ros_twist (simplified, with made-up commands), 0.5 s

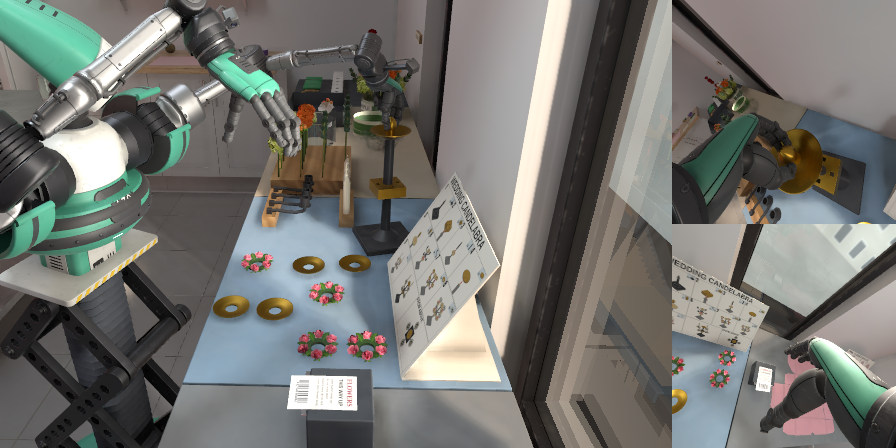R 452 -40 469, -1 0 -100, 100 0 -1, 96, tips 15 -12 123, 21 106 124, 4 106 125, -13 107 122, -28 104 102. L 524 527 344, 1 3 -100, -16 -99 -3, 23, tips 16 -28 124, 23 -67 125, 6 -65 125, -10 -40 64, -21 -39 57. Base. Camera 834 -762 743, -30 84 -46, 94 34 1

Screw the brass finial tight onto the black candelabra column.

right_twist: {linear: {x: 0.000, y: 0.000, z: 0.000}, angular: {x: 0.00, y: 0.00, z: 0.00}}
right_gripper: {position: 0.096}
right_thumb: {thumb_x: 0.000, thumb_y: 0.000, thumb_z: 0.000}
right_index: {index_x: 0.000, index_y: 0.000, index_z: 0.000}
right_middle: {middle_x: 0.000, middle_y: 0.000, middle_z: 0.000}
right_ring: {ring_x: 0.000, ring_y: 0.000, ring_z: 0.000}
right_little: {little_x: 0.000, little_y: 0.000, little_z: 0.000}
left_twist: {linear: {x: -0.001, y: 0.006, z: 0.002}, angular: {x: 0.00, y: 0.01, z: -2.14}}
left_gripper: {position: 0.007}
left_thumb: {thumb_x: 0.001, thumb_y: -0.014, thumb_z: -0.006}
left_index: {index_x: 0.000, index_y: 0.007, index_z: -0.001}
left_middle: {middle_x: -0.002, middle_y: 0.007, middle_z: -0.002}
left_ring: {ring_x: 0.000, ring_y: 0.000, ring_z: -0.008}
left_little: {little_x: -0.001, little_y: -0.001, little_z: -0.005}
cmd_vel: {linear: {x: 0.000, y: 0.000}, angular: {z: 0.000}}
